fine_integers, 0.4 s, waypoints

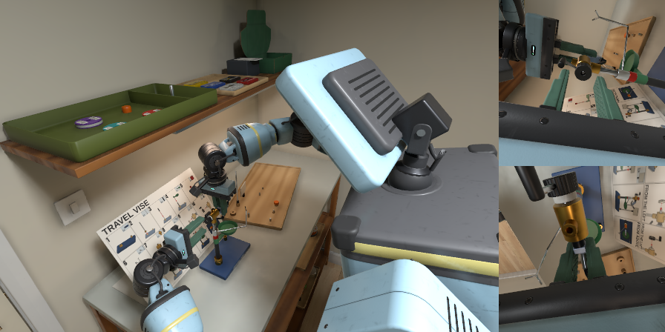R 542 -62 222, -1 -7 -100, 100 4 -1, 13. L 541 47 238, 2 -100 0, -2 0 -100, 36. Base. Camera 86 508 782, 45 -75 -48, -87 -49 -4
54241,-6233,22208,21437,22395,-832,1300,54065,4694,23777,-407,22173,-22221,3580,0,0,0

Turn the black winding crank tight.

54171,-6231,22284,21403,22444,-825,0,53980,5289,23701,-6317,24055,-24245,3580,-5,-3,0
